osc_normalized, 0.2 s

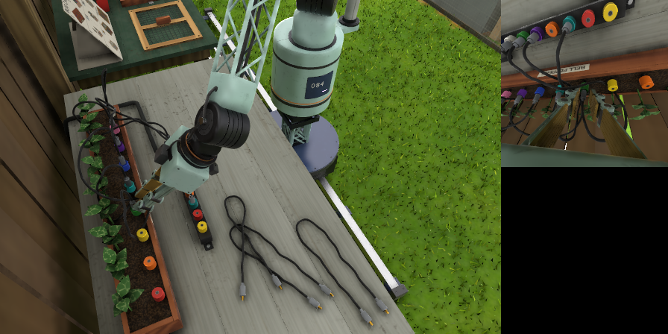R 578 -811 150, -23 -60 -76, 93 -37 0, 26. Camera 1154 -759 930, -57 24 -79, 40 92 0

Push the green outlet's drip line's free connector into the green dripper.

[0.099, 0.187, 0.169, -0.009, -0.015, 0.055, 0.70]
